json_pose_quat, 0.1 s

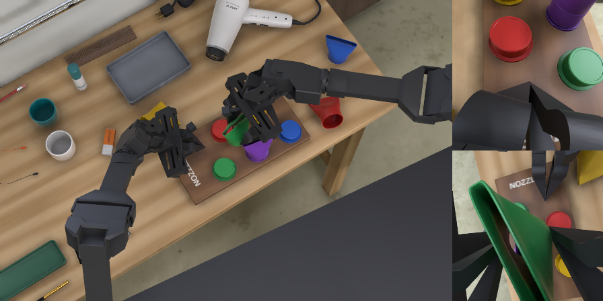R 380 49 131, -5 36 -93, 100 9 -2, 48. L 419 129 26, -12 -57 -81, -97 23 -2, 0. Camera -127 276 1596, 31 -12 -94, -43 -90 -3
{"right": {"position": [0.380, 0.049, 0.131], "rotation": [0.142, -0.664, -0.725, -0.118], "gripper": 0.048}, "left": {"position": [0.419, 0.129, 0.026], "rotation": [0.237, 0.587, -0.749, 0.197], "gripper": 0.000}}

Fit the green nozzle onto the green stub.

{"right": {"position": [0.355, 0.077, 0.122], "rotation": [0.139, -0.666, -0.724, -0.115], "gripper": 0.038}}
